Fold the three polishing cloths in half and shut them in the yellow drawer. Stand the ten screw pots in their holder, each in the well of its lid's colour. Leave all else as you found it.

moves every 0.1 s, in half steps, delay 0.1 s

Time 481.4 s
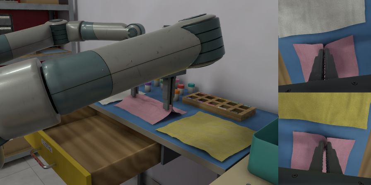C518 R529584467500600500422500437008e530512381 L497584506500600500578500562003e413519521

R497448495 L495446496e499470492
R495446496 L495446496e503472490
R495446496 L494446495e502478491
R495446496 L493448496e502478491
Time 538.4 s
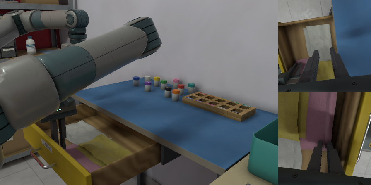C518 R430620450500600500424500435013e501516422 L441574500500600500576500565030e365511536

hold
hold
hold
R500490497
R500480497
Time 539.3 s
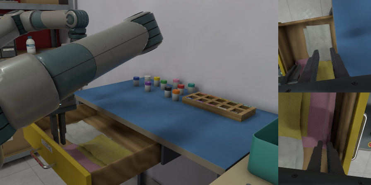C518 R430614450500600500424500435013e501513421 L441574500500600500576500565030e365511536

R495438488
R491430482e498450480
R485430471
R479436463500500500506
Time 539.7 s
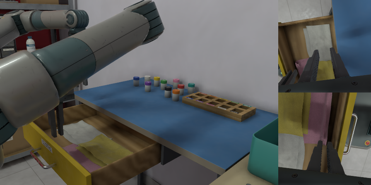C518 R429603448500600500424500435013e501506418 L441574500500600500576500565030e365511536

R470456451
R464474441500500500506
R459492434
R458502433500500500503
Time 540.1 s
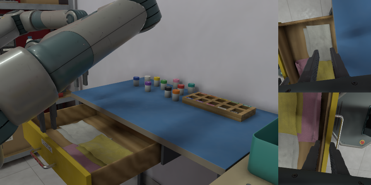C518 R423596438500600500424500435025e498497417 L441574500500600500576500565030e365511536

R461506444
R471506457
R484504473
hold
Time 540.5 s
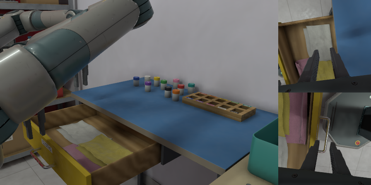C518 R417597431500600501424501435028e494496419 L441574500500600500576500565030e365511536

hold
hold
R498510499
R498524499
R500544497
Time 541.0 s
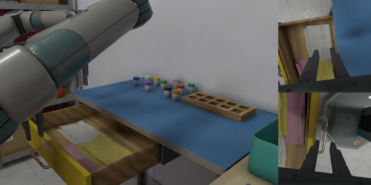C518 R417598430500600500424500435028e494496420 L441574500500600500576500565030e365511536

R501558498e495534522
R500568497e494544526
R500570497
R500570497
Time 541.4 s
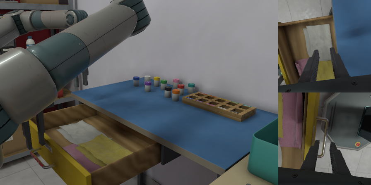C518 R417607430500600500424500435028e493502423 L441574500500600500576500565030e365511536

R500566497
R498556499
R498542499
R500524497
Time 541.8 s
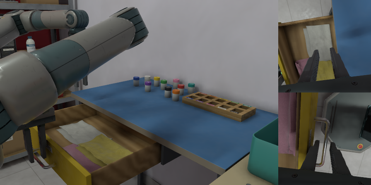C518 R417620430500600500424500435028e491513429 L441574500500600500576500565030e365511536

hold
R500502497
hold
hold
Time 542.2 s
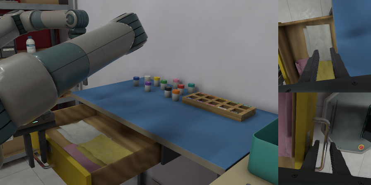C518 R417622430500600500424500435028e491514429 L441574500500600500576500565030e365511536

hold
R501498498500500500472
hold
hold
hold
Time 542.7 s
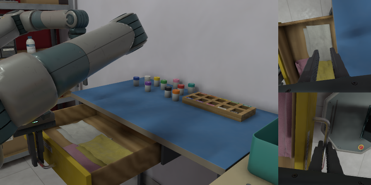C518 R417622430500600500425500434010e491514429 L441574500500600500576500565030e365511536

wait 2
R507498504
R514498512
R524498521
R537498531
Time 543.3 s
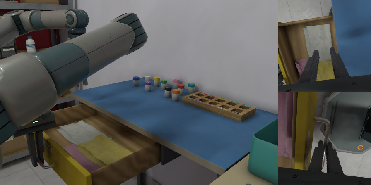C518 R417622430499600499425499434010e492514429 L441574500500600500576500565030e365511536

R547498540
R556498548
R561498552
R564498552
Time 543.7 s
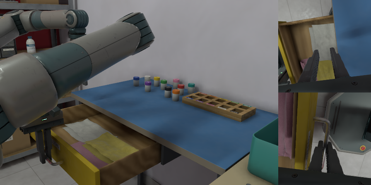C518 R424622436499600499425498434010e499514423 L441574500500600500576500565030e365511536

R564498552e534494469
R564498552e530490471
R565498553505504494500e522490477
R567498554508504491500
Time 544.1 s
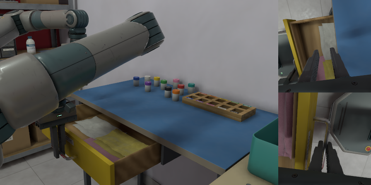C518 R434622444499600499425498434010e504513419 L441574500500600500576500565030e365511536

R567498554510504488500
R567498554512504486500
R568498555513504485500
R568498555513504485500
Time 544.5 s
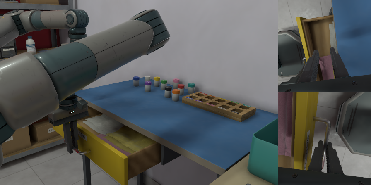C518 R442622452503600503425504434010e506512417 L441574500500600500576500565030e365511536

R570498554513504485500e498488496
R570500554511504483500
R570498554513504482500
R568498553513504482500
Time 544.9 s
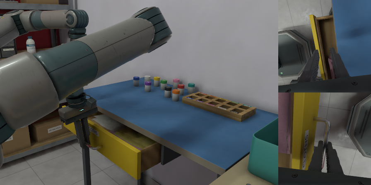C518 R453622462511599510426515434010e506510415 L441574500500600500576500565030e365511536

R564498549512504486500
R557500544509504489500
R550500537506504492500
R542500531
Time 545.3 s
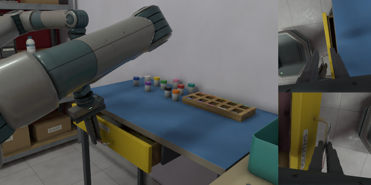C518 R461622469517597515427523435010e507510415 L441574500500600500576500565030e365511536

R539500528
R536500525
R535500524
R530500520e499500502
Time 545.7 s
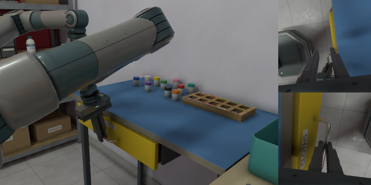C518 R467622473518597516427524436010e508511414 L441574500500600500576500565030e365511536

R528500516
R524500512
hold
hold
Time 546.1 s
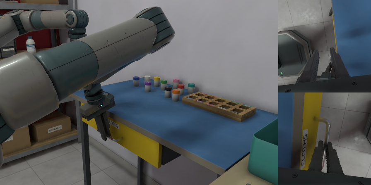C518 R470622476518597516427524436010e508511414 L441574500500600500576500565030e365511536

hold
R508500499503504497518
R504500495
R494500492501502498500
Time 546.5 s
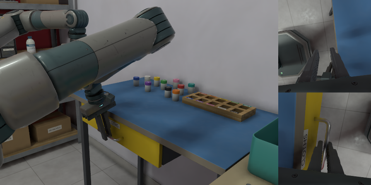C518 R471622476519597516427525436026e508511414 L441574500500600500576500565030e365511536

hold
hold
hold
hold
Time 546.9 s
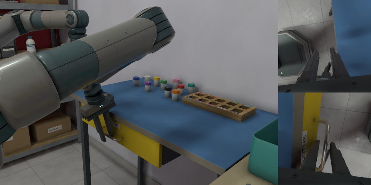C518 R470622476520597517427526437028e508511414 L441574500500600500576500565030e365511536

R495484496 L497498500
R492468494 L495496503
R488446490 L488496508
R486430486 L484494510
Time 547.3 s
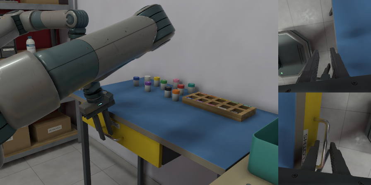C518 R469618475520597517427526437028e508508413 L440573501500600500576500565030e364511536

R485420484 L481494513
R485418484e490442478 L481494513
R487418484 L478494513
R493418484500502500500 L476494513
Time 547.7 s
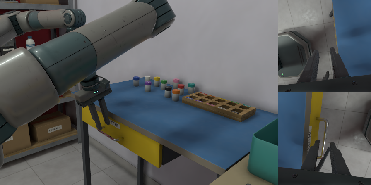C518 R467606473520597517427526437028e507501410 L437573503500600500576500565030e361512537

R504424480502512501500 L469492518500494500500
R520432480505524504503 L465492520500488500500
R534440479508534506500 L457492523500482500500
R542444478508538506500 L451490524500482500500
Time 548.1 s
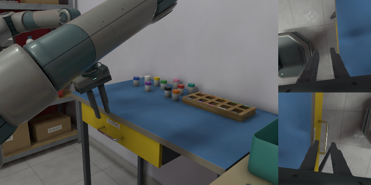C518 R469592470520597517420526447031e508490402 L431572507500600500572500570030e352514537

R548446478509540505500 L447490526500480500500
R549446479509540505500e518472447 L445490524500480500500e439506495
R549448479510540506500e517472446 L445490524502480501500
R551450480509540508503 L447490526502480501500
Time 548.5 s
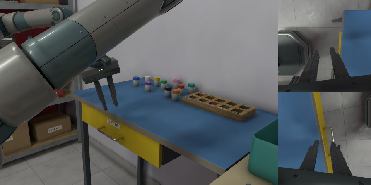C518 R477583466521596517408525469031e511485392 L421571512500600499563500578030e341515537

R552452479509540508500 L448490524502480501500
R555454481508540506500 L451492524500480500500
R555456481509540505500 L452492522500480500500
R557460483509540505503 L456492521500482500500
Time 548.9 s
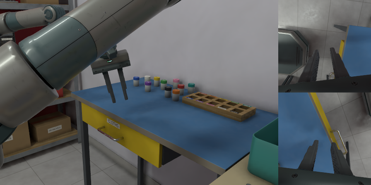C518 R487575463521596518403522494034e515482382 L412569516500600500553500585030e331517535

R555466484510540506500 L460492519502482501500
R556470487510540506500 L463492516502482501500
R557474488510540506500e509494465 L466492516502482501500
R557476488510540506503 L467492514500484500500
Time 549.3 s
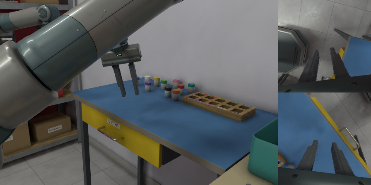C518 R495570461521596518403518516037e517481376 L406568520500600500545500590030e326519534

R557478491510540506500 L467494514500484500500
R557480491510540506500 L468494513500484500500
R560482491510540506500 L471494512500484500500
R560482491510540506500 L471494512500484500500
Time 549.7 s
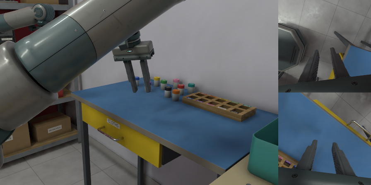C518 R507566460522596519410512543040e519480369 L400568523500600500534500594030e319522532

R560480491510540506500 L471492512502482501500
R560480491510540506504e506500481 L471492512502482501500
R560482491510540506500 L473492511502484501500
R559482492509538505500 L473494511500484500500
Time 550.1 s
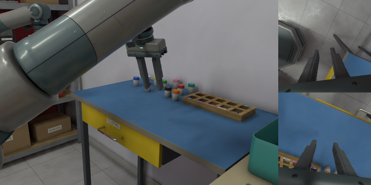C518 R518563459522595519423505564044e521481364 L395567525500600500524500597030e314523531

R551484493509534505500 L477496509500486500500
R539488494507526504500 L481496507500490500500
R524492494504516501500 L489496504500494500500
hold
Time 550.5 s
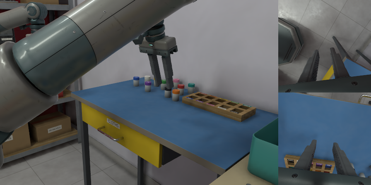C518 R525561458523595520434500576044e521481362 L392566527500600500518500598030e311525530

hold
hold
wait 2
L501498496
hold
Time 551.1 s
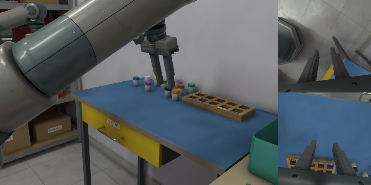C518 R525561458524595520436500577044e521481361 L392566527500600500517500599030e311525529

L501498496
hold
hold
B503502500
B510507500
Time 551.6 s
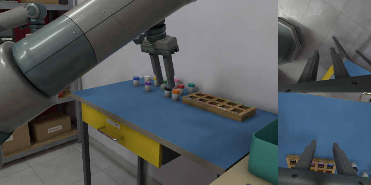C518 R525561458524595520436500577044e521481362 L392566527500600500517500599030e311525530

B520515500
B531523500
B540530500
B547535500
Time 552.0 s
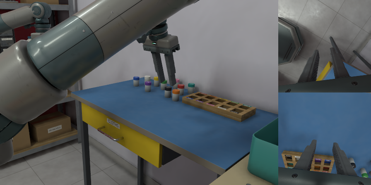C518 R529561472524595520436500577044e525481376 L395566541500600500517500599030e315525544

L498498499 B551538501
B552539501
B551538501
B548536500
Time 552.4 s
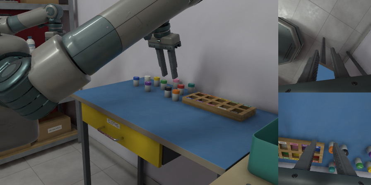C518 R535561499524595519436500576044e531481402 L401566568500600500517500599030e320525570

B543532500
B535526500
B526519500
B515511500
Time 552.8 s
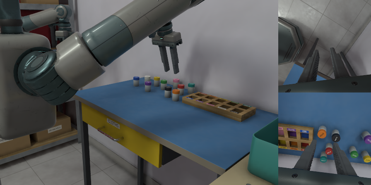C518 R539561517524595519436501576044e534481418 L405567585500600499517501599030e324525586

hold
hold
hold
hold
